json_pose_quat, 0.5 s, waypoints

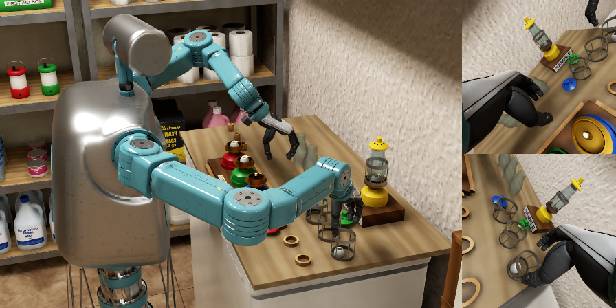R 566 -274 110, 0 0 -100, 81 58 0, 69, tips 15 4 124, 21 89 125, 4 89 126. L 505 57 162, -1 0 -100, -98 18 1, 42, tips 15 -18 125, 21 -75 125, 4 -75 126. Base. Camera -33 -1480 957, 22 87 -44, 97 -26 -2
{"right": {"position": [0.566, -0.274, 0.110], "rotation": [0.000, 0.456, 0.890, -0.001], "gripper": 0.069, "thumb": [0.015, 0.004, 0.124], "index": [0.021, 0.089, 0.125], "middle": [0.004, 0.089, 0.126]}, "left": {"position": [0.505, 0.057, 0.162], "rotation": [0.002, 0.641, -0.768, -0.002], "gripper": 0.042, "thumb": [0.015, -0.018, 0.125], "index": [0.021, -0.075, 0.125], "middle": [0.004, -0.075, 0.126]}, "base": [0.000, 0.000, 0.000]}

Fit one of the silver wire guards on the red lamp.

{"right": {"position": [0.567, -0.274, 0.109], "thumb": [0.015, 0.005, 0.124]}, "left": {"position": [0.565, -0.095, 0.114], "rotation": [0.000, 0.617, -0.787, -0.002], "thumb": [0.015, -0.017, 0.124], "index": [0.021, -0.076, 0.125], "middle": [0.004, -0.077, 0.126]}}
